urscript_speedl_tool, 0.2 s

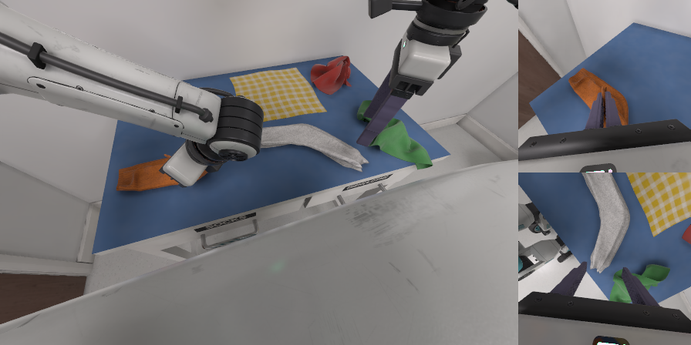R 241 275 294, 0 100 0, 44 0 90, 84. L -194 335 238, -65 69 31, 43 0 90, 6. Base. Head -19 58. Camera 1137, 0 85 53, 100 0 0

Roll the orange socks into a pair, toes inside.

speedl(in_tool([0.000, 0.000, 0.000, 0.00, 0.00, 0.00]), a=5) # right
rq_move(88) # right
speedl(in_tool([0.019, 0.005, -0.044, -0.02, -0.23, 0.05]), a=5) # left
rq_move(241) # left
set_base([0.000, 0.000, 0.00])
set_head([0.00, 0.00])
